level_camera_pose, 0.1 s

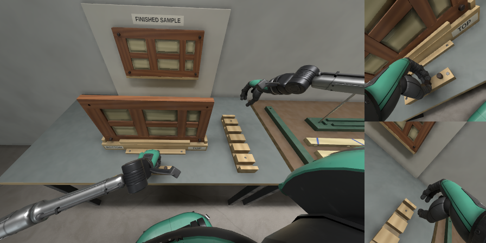R 308 333 460, -4 98 17, -17 -18 97, 24, tips 15 27 125, 24 66 126, 6 66 126, -10 40 66, -21 39 59. L -96 517 218, 0 100 0, 1 0 -100, 8, tips 15 -34 124, 24 -58 125, 7 -58 125, -10 -40 64, -21 -39 57. Base. Head -18 41. Camera 1324, 2 72 69, 100 -3 0
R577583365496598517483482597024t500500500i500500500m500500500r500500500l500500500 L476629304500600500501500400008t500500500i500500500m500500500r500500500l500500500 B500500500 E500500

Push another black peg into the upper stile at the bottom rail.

Rl499500499 L475623305500600503501503400000t501495498i499503499m500503499r500500497l501499497
